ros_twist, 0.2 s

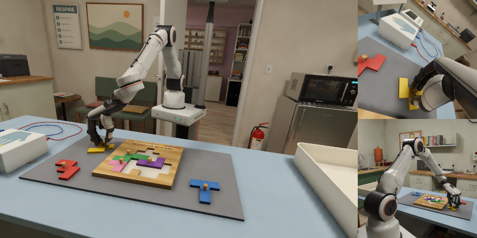R 679 12 41, -1 0 -100, 16 -99 0, 20, tips 21 46 177, 33 87 178, 9 88 178, -14 57 93, -30 55 84. Base. Camera 1149 615 404, -84 -43 -32, -48 88 7

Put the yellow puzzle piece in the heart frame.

twist: {linear: {x: 0.000, y: 0.000, z: 0.000}, angular: {x: 0.00, y: 0.00, z: 0.00}}
gripper: {position: 0.009}
thumb: {thumb_x: 0.000, thumb_y: 0.032, thumb_z: -0.001}
index: {index_x: 0.000, index_y: -0.033, index_z: 0.000}
middle: {middle_x: 0.000, middle_y: -0.030, middle_z: 0.002}
ring: {ring_x: 0.000, ring_y: 0.000, ring_z: 0.000}
little: {little_x: 0.000, little_y: 0.000, little_z: 0.000}
cmd_vel: {linear: {x: 0.000, y: 0.000}, angular: {z: 0.00}}
